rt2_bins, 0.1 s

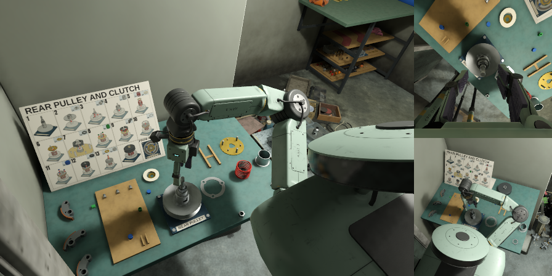R 515 171 1043, 0 1 -100, 75 -67 0, 60. Base. Camera 51 379 1699, 60 -37 -71, -46 -88 7

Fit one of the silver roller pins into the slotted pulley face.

0 134 133 127 128 128 158 205 128 128 128
